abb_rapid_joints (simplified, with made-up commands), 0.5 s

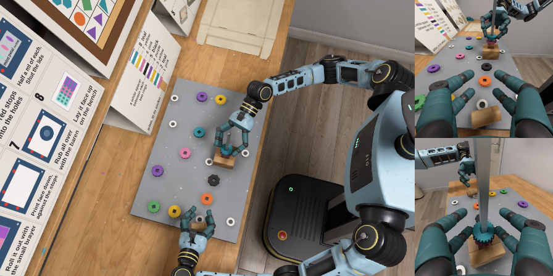R joints 27 35 -39 105 85 -46 46, 497 4 134, 27 88 -38, 96 -30 0, 53, tips 19 -35 131, 19 34 131, -19 26 130, -19 -27 131. L joints 32 32 -6 62 99 -100 2, 523 242 111, 2 -93 -38, -100 -2 1, 32, tips 19 25 131, 19 -24 131, -19 -24 131, -19 24 131. Torso joints 684. Base. Camera 463 433 1264, 9 -37 -93, -97 -26 1
T_ROB_R: MoveAbsJ [26.7,34.6,-39.2,105.1,85.4,-46.0,45.6], v10, fine, tool0;
T_ROB_R: g_MoveTo 53.1;
T_ROB_R: Set_thumb [18.6,-35.4,131.1];
T_ROB_R: Set_index [18.6,33.9,131.1];
T_ROB_R: Set_middle [-18.6,26.3,130.4];
T_ROB_R: Set_ring [-18.6,-27.5,130.6];
T_ROB_L: MoveAbsJ [32.3,32.5,-6.3,62.4,99.2,-99.9,2.4], v10, fine, tool0;
T_ROB_L: g_MoveTo 32.4;
T_ROB_L: Set_thumb [18.6,24.7,131.2];
T_ROB_L: Set_index [18.6,-23.9,131.2];
T_ROB_L: Set_middle [-18.6,-24.2,130.9];
T_ROB_L: Set_ring [-18.6,24.1,131.0];
Set_torso [684.2];
Set_base [0.0,0.0,0.0];

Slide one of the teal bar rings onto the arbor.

T_ROB_R: MoveAbsJ [25.6,36.5,-38.1,106.9,85.5,-45.6,46.7], v20, fine, tool0;
T_ROB_R: g_MoveTo 63.8;
T_ROB_R: Set_thumb [18.6,-40.2,130.9];
T_ROB_R: Set_index [18.6,40.2,130.9];
T_ROB_R: Set_middle [-18.6,30.6,129.4];
T_ROB_R: Set_ring [-18.6,-31.0,129.6];
T_ROB_L: MoveAbsJ [-8.7,32.8,12.5,104.6,99.4,-79.3,15.7], v400, fine, tool0;
T_ROB_L: g_MoveTo 32.3;
T_ROB_L: Set_thumb [18.6,24.9,131.3];
T_ROB_L: Set_index [18.6,-23.8,131.2];
T_ROB_L: Set_middle [-18.6,-24.7,131.4];
T_ROB_L: Set_ring [-18.6,24.4,131.0];
Set_base [0.0,-0.2,0.0];
